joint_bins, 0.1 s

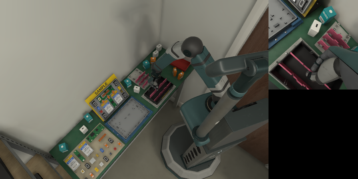R joints -34 40 116 23 3, 381 238 867, -49 -30 -82, 70 42 -58, 0, tips 19 43 122, 19 53 108, 6 43 71. Torso joints 689. Base. Camera -253 566 2134, 47 -12 -87, -32 -95 -5

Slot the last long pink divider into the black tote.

128 130 127 129 128 0 128 128 128 128 128 128 128 128 128 128 128 128 128
